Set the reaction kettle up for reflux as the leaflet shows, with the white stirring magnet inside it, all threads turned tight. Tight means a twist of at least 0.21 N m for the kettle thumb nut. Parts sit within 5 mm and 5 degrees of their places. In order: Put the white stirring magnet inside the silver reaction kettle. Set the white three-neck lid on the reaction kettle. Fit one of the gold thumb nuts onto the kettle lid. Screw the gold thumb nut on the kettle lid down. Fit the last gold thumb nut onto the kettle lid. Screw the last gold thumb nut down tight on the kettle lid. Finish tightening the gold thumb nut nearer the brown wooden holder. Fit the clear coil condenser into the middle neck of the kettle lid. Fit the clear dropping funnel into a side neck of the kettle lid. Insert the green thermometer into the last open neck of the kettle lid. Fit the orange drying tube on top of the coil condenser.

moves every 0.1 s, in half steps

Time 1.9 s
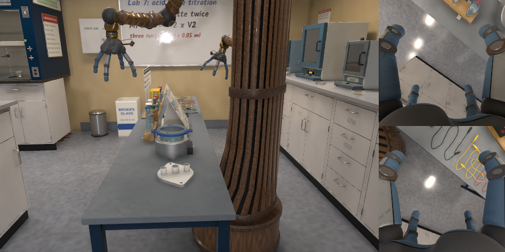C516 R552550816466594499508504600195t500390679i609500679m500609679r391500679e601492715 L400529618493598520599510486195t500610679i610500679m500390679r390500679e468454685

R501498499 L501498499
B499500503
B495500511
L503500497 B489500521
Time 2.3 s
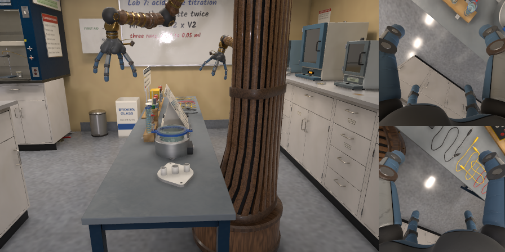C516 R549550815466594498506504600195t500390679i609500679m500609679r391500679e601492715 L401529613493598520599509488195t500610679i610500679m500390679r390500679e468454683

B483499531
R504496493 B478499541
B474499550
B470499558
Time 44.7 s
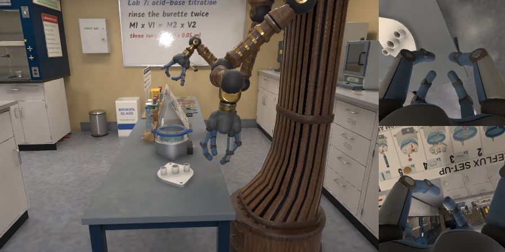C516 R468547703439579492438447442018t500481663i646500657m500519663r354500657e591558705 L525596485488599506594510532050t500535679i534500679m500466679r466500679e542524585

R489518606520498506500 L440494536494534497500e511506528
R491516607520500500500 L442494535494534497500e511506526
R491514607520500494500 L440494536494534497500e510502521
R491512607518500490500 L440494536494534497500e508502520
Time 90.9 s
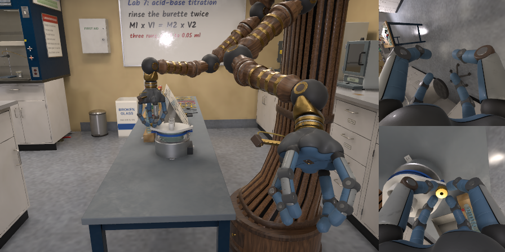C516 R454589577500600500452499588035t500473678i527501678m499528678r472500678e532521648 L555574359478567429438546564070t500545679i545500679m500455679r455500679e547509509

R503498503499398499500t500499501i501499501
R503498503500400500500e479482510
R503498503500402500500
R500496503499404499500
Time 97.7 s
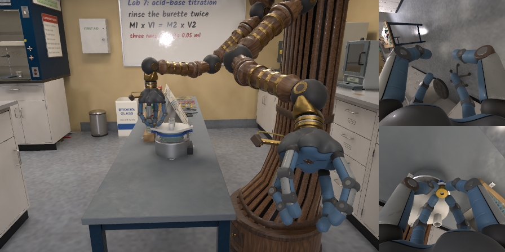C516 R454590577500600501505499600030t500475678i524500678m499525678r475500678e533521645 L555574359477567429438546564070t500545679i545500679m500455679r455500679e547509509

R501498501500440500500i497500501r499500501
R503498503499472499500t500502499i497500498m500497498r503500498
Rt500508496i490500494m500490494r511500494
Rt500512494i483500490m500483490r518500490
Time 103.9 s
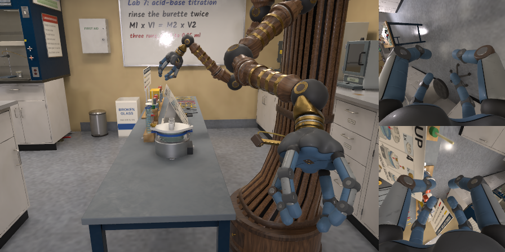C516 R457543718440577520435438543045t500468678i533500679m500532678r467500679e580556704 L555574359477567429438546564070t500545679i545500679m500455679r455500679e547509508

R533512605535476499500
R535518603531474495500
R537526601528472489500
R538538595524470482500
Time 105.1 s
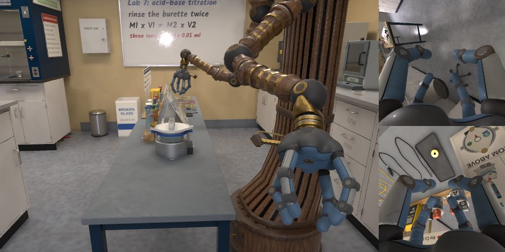C516 R482582765485599508407488465045t500468678i533500679m500532678r467500679e582552721 L555574359478567429438547564070t500545679i545500679m500455679r455500679e547509508

R551592514490466473500
R537594509492476480500
R523594506496486487500
R510582504
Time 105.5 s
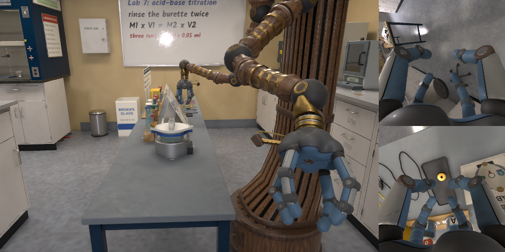C516 R491601767499600500414499449045t500468678i533500679m500532678r467500679e583552722 L556574359477567429438546564070t500545679i545500679m500455679r455500679e547509508

R504562501e506504497
R503534500
hold
hold
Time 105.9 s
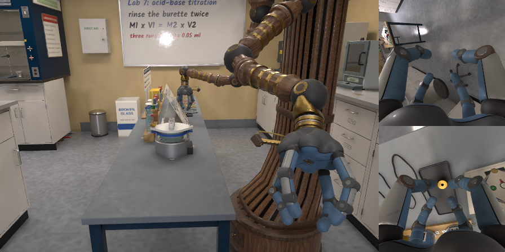C516 R491612767500600500415500448045t500468678i533500679m500532678r467500679e584553721 L555574359477567429438546564070t500545679i545500679m500455679r455500679e547509508

R500498500
hold
hold
R500500500
hold
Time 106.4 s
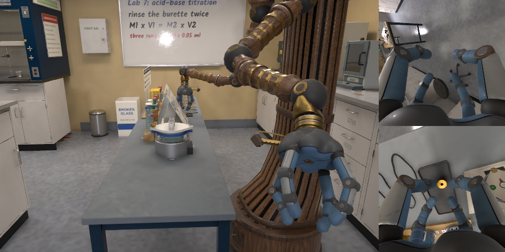C516 R491612767500600500415500448045t500468678i533500679m500532678r467500679e584553721 L555574359477567429438546564070t500545679i545500679m500455679r455500679e547509508

hold
R503500500
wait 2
R501512501500488500500
R501524501500480500500t500503499i495500498m500495498r506500498
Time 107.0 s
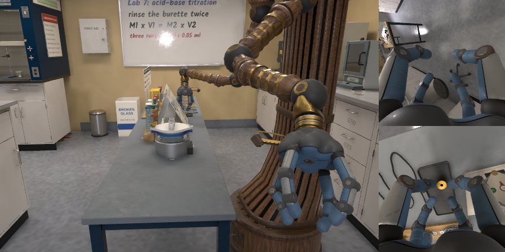C516 R491614766500600500418500443045t500468678i533500678m500532678r468500679e584553721 L555574359477567429438546564070t500545679i545500679m500455679r455500679e547509508

R501532501500480500500t500501500i498500500m500499500r502500500
R501534501500482500500i499500500m500499500r502500500
R501534501t500504499i494500498m500494498r506500498
R501530501t500503501i497500501m500497501r504500501
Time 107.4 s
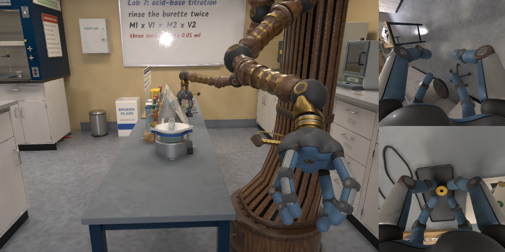C516 R491621767501600500424501435037t500471678i528500677m500528677r473500677e584553721 L555574359478567429438546564070t500545679i545500679m500455679r455500679e547509508

R503518500t500503501r503500501
Rt500503501i498500502m500499502r502500501
Rt500505500i496500500m500496500r505500500
Rt500505500i495500500m500495500r505500500
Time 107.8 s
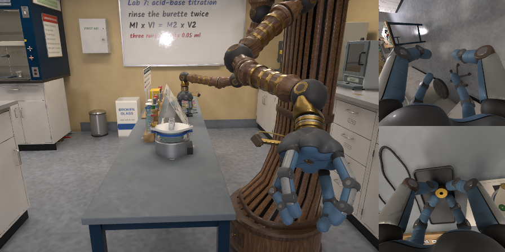C516 R491623766500600500424500435030t500476679i525500679m500525679r476500679e585553720 L555574359477567429438546564070t500545679i545500679m500455679r455500679e547509508

Rt500505500i494500500m500495500r505500500
Rt500503500i495500500m500495500r503500500
Rt500500499i500500499m500497500r500500499
Rt500506497i491499495m500492496r510500495
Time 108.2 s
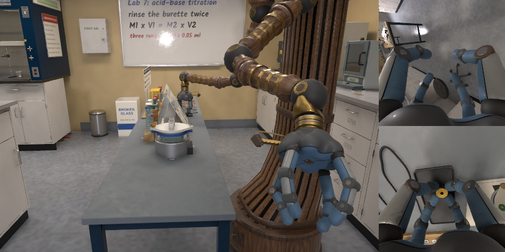C516 R491623766500600500424500435026t500477679i523500679m500522680r478500679e585553720 L555574359477567429438546564070t500545679i545500679m500455679r455500679e547509508

Rt500512494i484499491m500485491r517500491
Rt500515492i478500488m500480488r522500488
R501482501
R501450501
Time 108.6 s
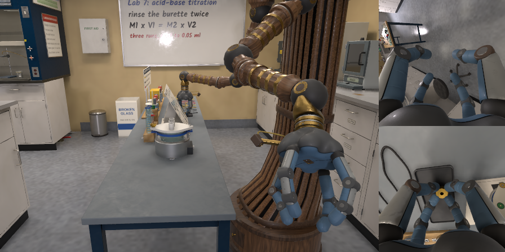C516 R491620766500600500424501435022t500479678i521501678m500521678r479500679e585553720 L555574359478567429438547564070t500545679i545500679m500455679r455500679e547509508

R500420503499496501500i480499489
R499402504499490501500
R496394507500478500500
R491392508500464500500e483478545
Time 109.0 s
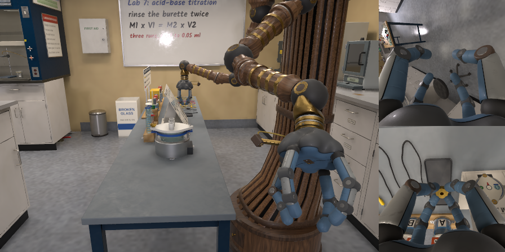C516 R490599767499600501432500426022t500479678i521501678m500521678r479500679e584552723 L556574359477567429438546564070t500545679i545500679m500455679r455500679e547509508

R486392500503452503500
R483396483508444506500
R482414453514444511500
R479436425520446520500
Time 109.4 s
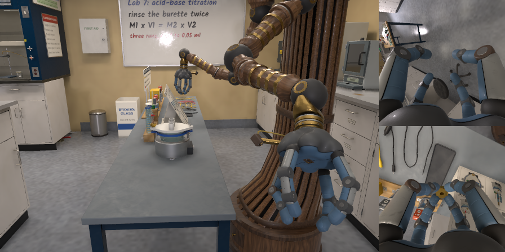C516 R486578761490599508467504406022t500479678i521501678m500521678r479500679e583550727 L555574359478567429438547564070t500545679i545500679m500455679r455500679e547509508

R479454405522448526500
R481460398522450528500
R481464398522452528500
R481468398522452526500
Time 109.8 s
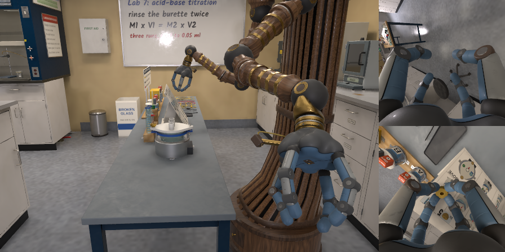C516 R480569739466592516502518402022t500479678i521501678m500521678r479500679e591557710 L556574359477567429438546564070t500545679i545500679m500455679r455500679e547509508

R481468401522452526500
R482468402522452526500
R487472401521452524500
R492476398520450520500
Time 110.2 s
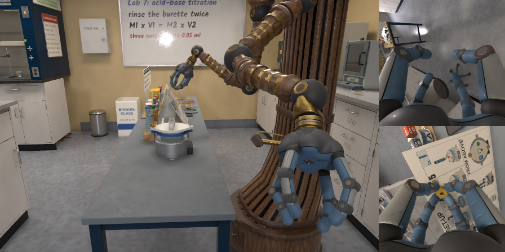C516 R476562716444582514532537413022t500479678i521501678m500521678r479500679e599561688 L555574359477567429438546564070t500545679i545500679m500455679r455500679e547509508

R499482397518450513500i480498489m501481489e532500413
R506488395520450506500e526498432
R511494397517450500500e519498456
R516498397516452493500
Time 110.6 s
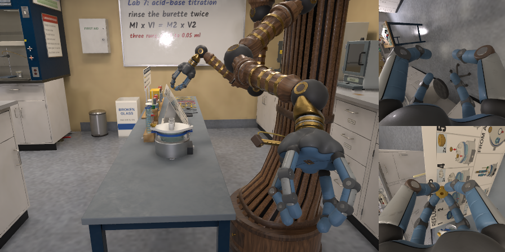C516 R477560692439579503560549437022t500479678i521500678m500521678r479500679e605561672 L556574359477567429438546564070t500545679i545500679m500455679r455500679e547509509

R523502398516452490500
R528506400514452486500
R529508398516454482500
R528510400516454482500
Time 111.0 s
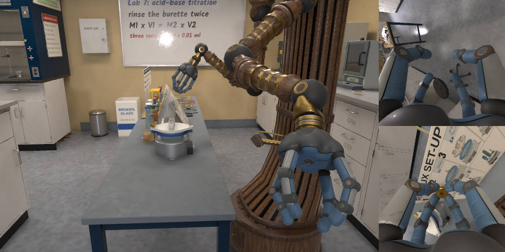C516 R482562668449586493583547469022t500479678i521500678m500521678r479500679e605561676 L556574359478567429438546564070t500545679i545500679m500455679r455500679e547509509

R526510398514454483500
R526510398514452483500
R525512400514452483500e416488594
R523512398513452485500
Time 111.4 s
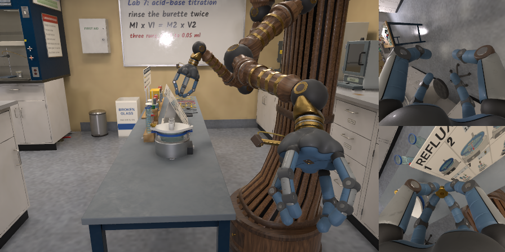C516 R488565645463592489592538507022t500479678i521500678m500521678r479500679e593560690 L555574359478567429438546564070t500545679i545500679m500455679r455500679e547509509

R522514400513450485500
R519512397513450485500
R519512397513450487500
R519512397513450487500
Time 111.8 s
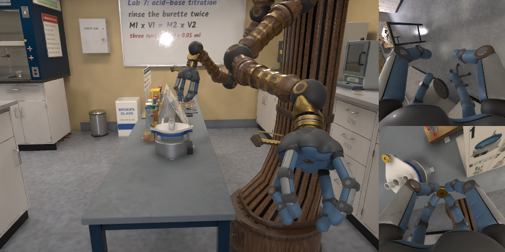C516 R493568622477597489586526545022t500479678i521500678m500521678r479500679e569553701 L555574359478567429438547564070t500545679i545500679m500455679r455500679e547509509

R518512395511450486500
R518510395511450486500
R519510394510450487500
R518510395510452487500
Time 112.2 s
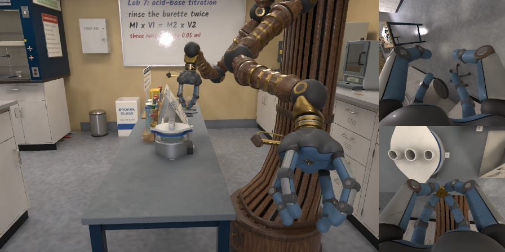C516 R497571598491599493564511576022t500479678i521500678m500521678r479500679e546542693 L555574359478567429438547564070t500545679i545500679m500455679r455500679e547509509

R516510397511452489500
R516510400511454489500
R513518422507464490500
R509532458503480494500e473470467
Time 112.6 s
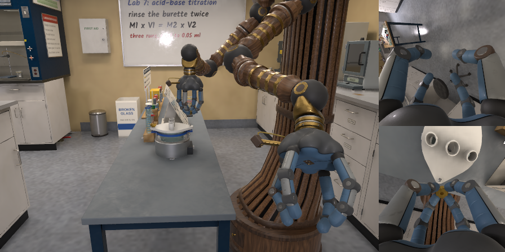C516 R501576579500600501538499592022t500479678i521500678m500521678r479500679e532530677 L555575359478567429438546564070t500545679i545500679m500455679r455500679e547509509

R503532486499492499500e483482494
R499516501e490492504
hold
hold
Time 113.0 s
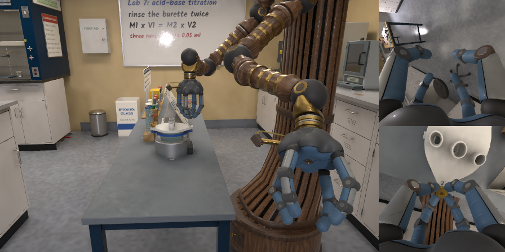C516 R501579578500600500537500593022t500479678i521500678m500521678r479500679e530528677 L555574359477567429438547564070t500545679i545500679m500455679r455500679e547509509

hold
Ri481497489m502481489
hold
R500502503
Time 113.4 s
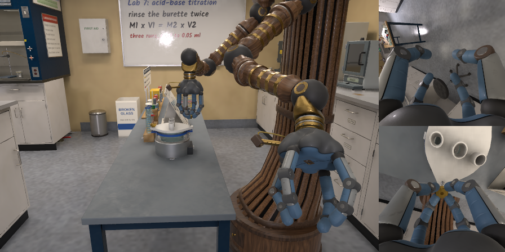C516 R501579578500600500537500593022t500479678i521500678m501521678r480500678e530528677 L556574359478567429438546564070t500545679i545500679m500455679r455500679e547509509

R503506503e494492497
R503508503e492490500
R500510503e492492500
R501510501e493494499
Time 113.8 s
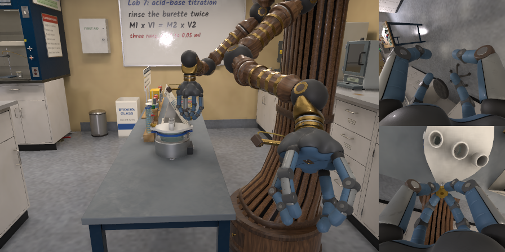C516 R501582578500600500537500593022t500479678i521500678m501521678r480500678e529527678 L555574359478567429438546564070t500545679i545500679m500455679r455500679e547509509

R503508503e493492499
R503508503e493492499
R501508504e493494499
R501508504e493494499
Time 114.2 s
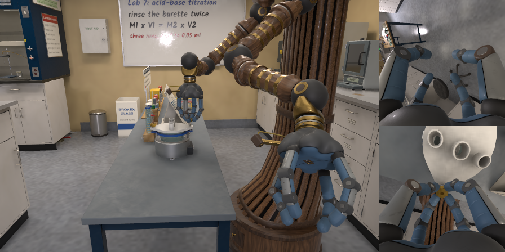C516 R501584578500600500537500593022t500479678i521500678m501521678r480500678e528526679 L556574359478567429438546564070t500545679i545500679m500455679r455500679e547509509

R503510503i480499489m500481489r520499488e494492497
R501510501e494492497
R501508501e493494496
R503508503e494494497
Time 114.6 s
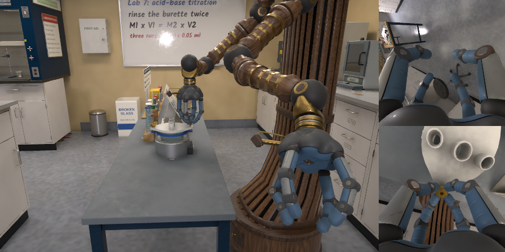C516 R501587578500600500537500593022t500479678i521500678m500521678r480500678e527525679 L556574359478567429438546564070t500545679i545500679m500455679r455500679e547509509

R503508503e494494497
R501510501e496494496
Re496496496
R501500501
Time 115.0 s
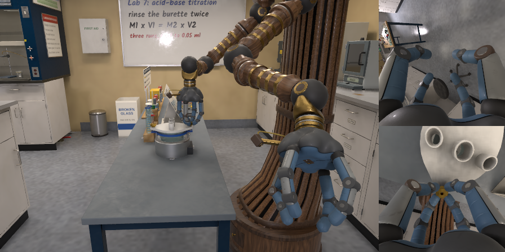C516 R501589578500600500537500593022t500479678i521500678m500521678r480500678e526524680 L555574359477567429438546564070t500545679i545500679m500455679r455500679e547509509

R501500501
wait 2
R501500501500528500500
R501500501500572500500
R501500501500598500500
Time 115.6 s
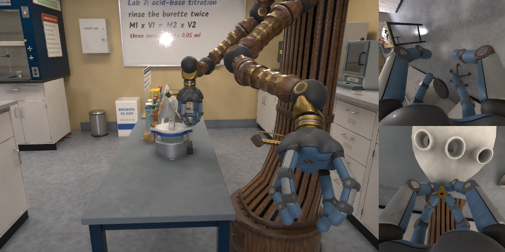C516 R501589578500600500559500581022t500479678i521500678m500521678r480500678e529527679 L555574359477567429438546564070t500545679i545500679m500455679r455500679e547509509

R501500501500606500500
R501500501500606500500
R501500501501606501500
R501500501501606501500
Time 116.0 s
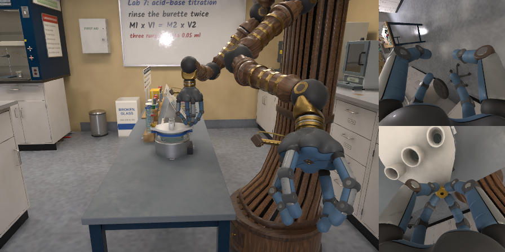C516 R501589578501600500597500524022t500479678i521500678m501521678r480500678e537535675 L556574359477567429438546564070t500545679i545500679m500455679r455500679e547509509

R501498501500606500500
R501498501500606500500
R501498501500606500500
R503498500501606501500
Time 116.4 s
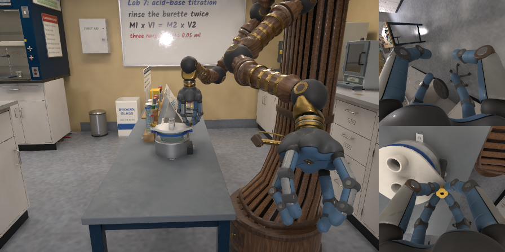C516 R501589578501600500579499439022t500479678i521500679m501521678r480500678e545540670 L555574359478567429438546564070t500545679i545500679m500455679r455500679e547509509

R503498500501606501500
R501498501499606501500
R501498501499606501500m499481489r519499489
R501498501500606500500
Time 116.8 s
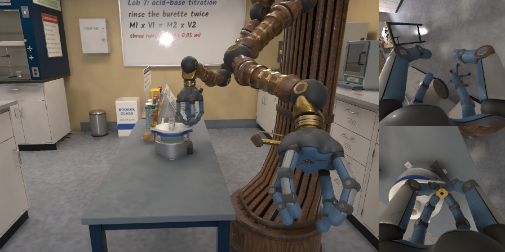C516 R501589578500600500511500401022t500479678i521500679m501521678r480500678e552544666 L555574359477567429438546564070t500545679i545500679m500455679r455500679e547509509

R503498500500606500500
R503498500500606500500
R501498501500604500500
R501498501500604500500
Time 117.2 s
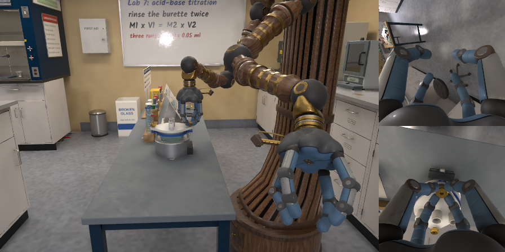C516 R501589578501600500436501423022t500479678i521500678m500521678r480500678e558546662 L555574359477567429438546564070t500545679i545500679m500455679r455500679e547509509

R503498500500602503500
R503498500500600503500
R503498500499600501500
R501496501500600500500e507500487
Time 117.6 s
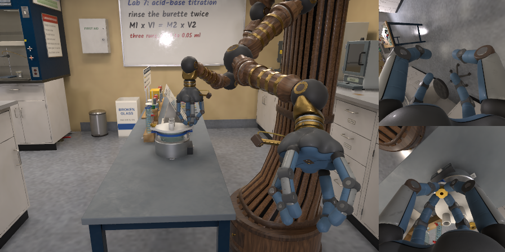C516 R501589578500600500402500481022t500479678i521500678m500521678r479500678e562547658 L555574359477567429438546564070t500545679i545500679m500455679r455500679e547509509

R501496501500600500500
R501496501499600501500
R503496500499600501500
R503496500500600500500
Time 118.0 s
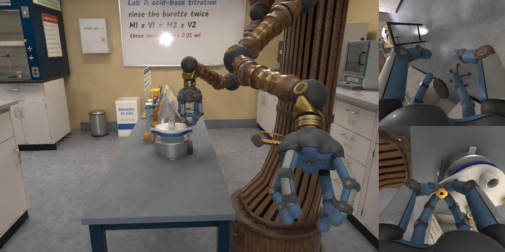C516 R501589578500600500422500562022t500479678i521500678m500521678r479500678e565548655 L555574359478567429438546564070t500545679i545500679m500455679r455500679e547509509

R501496499500598500500
R501496499501598501500t500510495i486499493m501487493r515499493
R501496501501600501500t500503499i496500498m500496498r505500498
R501496501499586501500t500499500i501500500m500501500r499500500
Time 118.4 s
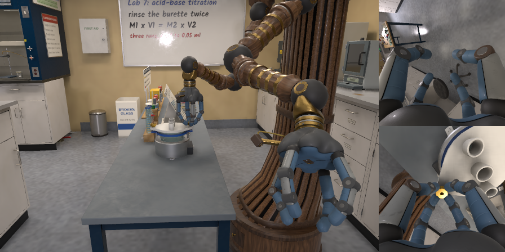C516 R501589578501600500486500599023t500479679i521500679m500522678r479500679e568548652 L555574359477567429438546564070t500545679i545500679m500455679r455500679e547509509

R501498501499516501500t500498500i501500500
R501498501500440500500i502499499m500501499r499499499
R501498501500406500500t500497499i502499499m500501499r498499499
R501498501500400500500t500496500i505499500m501504500r495500500
